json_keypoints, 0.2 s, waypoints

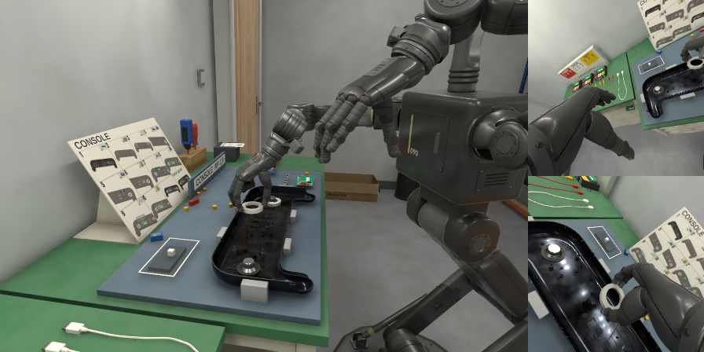R 539 -6 98, -1 0 -100, 99 13 -1, 48, tips 15 15 124, 24 77 125, 6 78 125, -10 43 56, -22 41 51. L 404 297 313, 0 0 -100, -100 0 0, 96, tips 15 12 123, 21 -106 124, 4 -106 125, -13 -107 122, -28 -104 102. Base. Camera 607 736 428, -13 -94 -32, -99 13 1
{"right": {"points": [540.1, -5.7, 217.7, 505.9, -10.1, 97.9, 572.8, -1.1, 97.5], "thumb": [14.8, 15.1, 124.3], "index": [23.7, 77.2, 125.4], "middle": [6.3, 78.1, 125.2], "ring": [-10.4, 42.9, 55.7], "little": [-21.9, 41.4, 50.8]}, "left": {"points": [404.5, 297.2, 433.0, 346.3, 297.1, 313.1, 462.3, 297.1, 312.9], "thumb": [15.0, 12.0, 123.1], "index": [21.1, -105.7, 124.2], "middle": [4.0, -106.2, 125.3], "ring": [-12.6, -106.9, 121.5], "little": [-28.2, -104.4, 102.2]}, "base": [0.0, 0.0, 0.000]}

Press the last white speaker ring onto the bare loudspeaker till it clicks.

{"right": {"points": [547.6, 51.4, 217.5, 522.0, 47.7, 97.4, 573.8, 56.6, 97.6], "thumb": [16.0, 35.2, 120.9], "index": [22.7, 65.8, 123.5], "middle": [6.0, 67.4, 122.8], "ring": [-10.6, 43.2, 55.4], "little": [-21.5, 41.3, 50.8]}, "left": {"points": [404.5, 297.4, 433.0, 346.3, 297.3, 313.0, 462.3, 297.3, 312.9]}, "base": [-0.1, -0.1, 0.000]}
